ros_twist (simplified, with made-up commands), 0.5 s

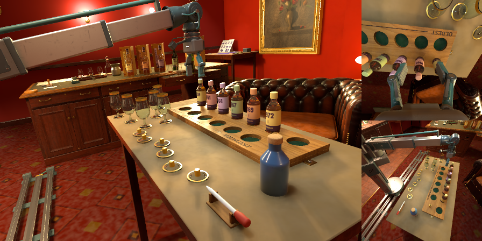R 653 -656 182, 0 0 -100, 71 70 0, 69. Base. Camera -310 -791 309, 93 21 -31, 19 -98 -9

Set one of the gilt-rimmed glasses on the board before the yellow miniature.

twist: {linear: {x: -0.085, y: 0.189, z: -0.054}, angular: {x: 0.00, y: 0.00, z: -0.21}}
gripper: {position: 0.069}
cmd_vel: {linear: {x: 0.000, y: 0.000}, angular: {z: 0.000}}
